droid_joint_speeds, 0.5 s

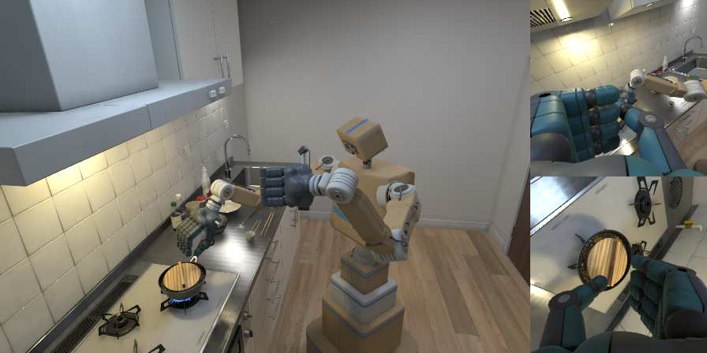R joints 75 13 54 14 -85 8, 854 -144 223, 63 7 -78, 77 8 63, 41, tips 0 -34 181, 43 33 184, 14 33 184, -14 33 184, -43 33 184. L joints 76 46 71 -78 84 -133, 659 161 553, 35 -91 -21, -92 -29 -25, 0, tips 0 -1 180, 43 -9 145, 14 -9 145, -14 -9 145, -43 -9 145. Torso joints 455. Camera 1135 995 971, -46 -81 -37, -86 51 -6

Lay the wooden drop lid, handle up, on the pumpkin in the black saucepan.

[-0.18, 0.04, 0.72, 0.02, -0.46, 0.11, 0.53, 0.000, -0.018, 0.000, 0.000, 0.018, 0.000, 0.000, 0.018, 0.000, 0.000, 0.018, 0.000, 0.000, 0.018, 0.000, 0.00, 0.00, -0.01, 0.00, 0.00, -0.01, 1.00, 0.000, 0.000, 0.000, 0.000, 0.000, 0.000, 0.000, 0.000, 0.000, 0.000, 0.000, 0.000, 0.000, 0.000, 0.000, 0.000]
